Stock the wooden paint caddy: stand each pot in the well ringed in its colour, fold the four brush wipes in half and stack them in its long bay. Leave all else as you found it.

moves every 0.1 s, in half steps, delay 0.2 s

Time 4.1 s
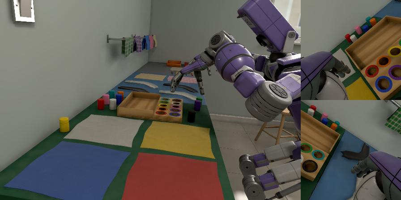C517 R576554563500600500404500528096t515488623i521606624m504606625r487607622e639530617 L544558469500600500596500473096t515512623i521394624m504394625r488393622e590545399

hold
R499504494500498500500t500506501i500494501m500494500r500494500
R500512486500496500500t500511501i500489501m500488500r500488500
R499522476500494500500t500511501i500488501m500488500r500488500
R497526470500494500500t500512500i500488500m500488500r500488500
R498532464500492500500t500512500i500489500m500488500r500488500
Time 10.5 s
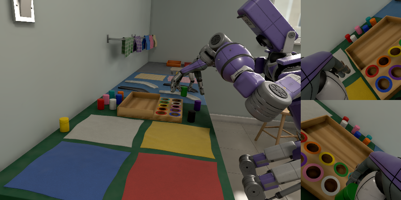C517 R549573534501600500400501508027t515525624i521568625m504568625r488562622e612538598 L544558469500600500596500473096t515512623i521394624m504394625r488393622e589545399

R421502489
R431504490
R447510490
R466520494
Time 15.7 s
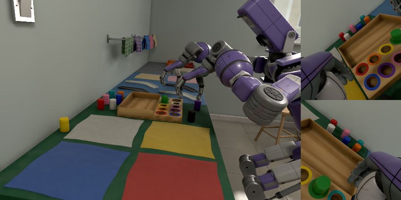C517 R534569544499600500401499510050t515514624i521579626m504579625r488580622e610536596 L548566475500600500596500473058t515489624i521416626m504416625r488416622e588549401

R543490579500504498500e559498551 L513520514i500498500
R545490582e563500550 L511520513
R543488581500504500500e565498546 L509518513
R543488579500504500500 L509516513
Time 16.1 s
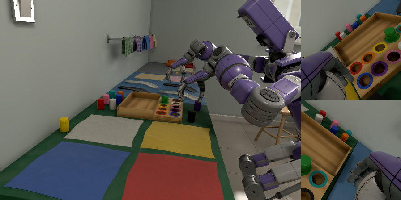C517 R543567561500600500401500513050t515514624i521579626m504579625r488580622e622536608 L551570478500600500596500473053t515487624i521419625m504418625r488418622e588551402

R540488573500504500500 L509514511
R536490569 L507514509
R531492560500502498500 L507512509
R528494554500502498500 L507512509
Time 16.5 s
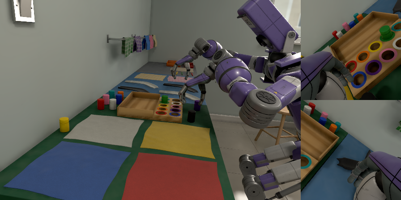C517 R552564577499600500401499516050t515514624i521579626m504579625r488580622e636536616 L553574480500600500596500473054t515487624i521419625m504418625r488418622e587553403

R523494543 L505510507
R518496532500502500500 L503508506
R512498519
hold
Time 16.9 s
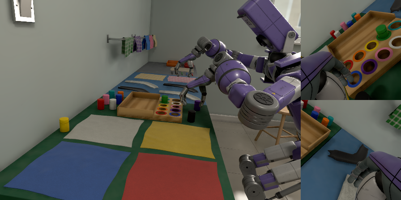C517 R558563588500600500401500517050t515514624i521579626m504579625r488580622e645536620 L554576482500600500596500473054t515487624i521419625m504418625r488418622e586554404

hold
hold
hold
L500508500
L500518498
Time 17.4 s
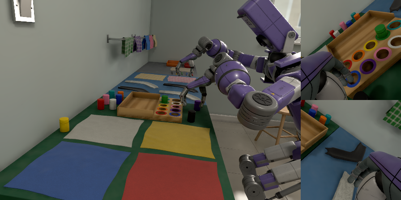C517 R559562591500600500402500518050t515514624i521579626m504579625r488580622e647536621 L554576482500600500596500473054t515487624i521419625m504418625r488418622e586555405

L500526498
L498528498
L500530498
L500526500
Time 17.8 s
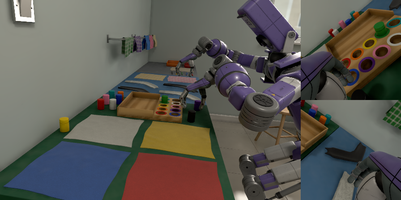C517 R559562591500600500402500518050t515514624i521579626m504579625r488580622e647536621 L554579482500600500596500473054t515487624i521419625m504418625r488418622e587556404

L500524500
L500522500
L500520500
L500514500
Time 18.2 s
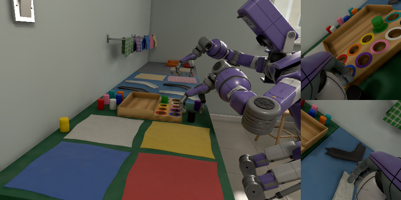C517 R559562591500600500402500518050t515514624i521579626m504579625r488580622e647536621 L554585482500600500596500473054t515487624i521419625m504418625r488418622e589558403

L500508500
hold
hold
hold
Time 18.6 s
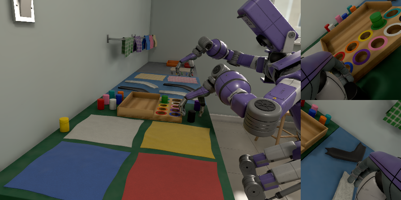C517 R559562591500600500402500518050t515514624i521579626m504579625r488580622e647536621 L554588482500600500596500473054t515487624i521419625m504418625r488418622e590559403

Lt500494500i500506500m500506500r500506500
Lt500488500i500511500m500511500r500511500
Lt500488500i500512500m500512500r500512500
hold
Lt500496499i500502500m500501500r500506500
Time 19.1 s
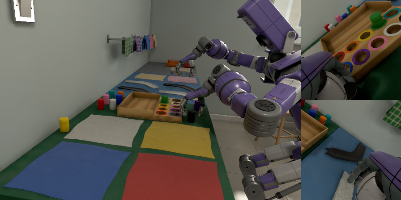C517 R559562591500600500402500518050t515514624i521579626m504579625r488580622e647536621 L554588482500600500596500473038t515480625i521427625m504426625r488426622e590559403

Lt500493498i500504499m500501499
Lt501490497i500506498m500501499
Lm500502499
Lt501490498i500509498m500503499r500502500
